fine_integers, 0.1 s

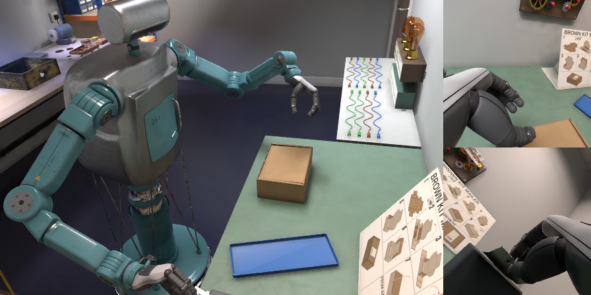R 492 -524 855, 86 -14 -49, 50 0 87, 0, tips 15 41 124, 21 53 124, 4 52 125. L 595 196 989, -3 -76 -66, -99 -9 14, 36, tips 15 -21 124, 21 -72 126, 4 -72 125. Base. Camera 806 -968 1582, -35 77 -52, 93 37 -8
49222,-52363,85533,16157,14798,7847,0,1542,4138,12357,2064,5288,12440,382,5193,12532,59550,19597,98916,18145,-15487,6790,3578,1515,-2133,12402,2070,-7201,12552,387,-7222,12538,0,0,0

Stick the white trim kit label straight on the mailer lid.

49028,-52306,87873,15963,14611,8008,0,1644,5215,12011,2019,4720,12208,480,4741,12339,59520,19610,98955,18143,-15489,6798,3548,1533,-2126,12398,2067,-7223,12555,392,-7189,12555,-8,-7,-1
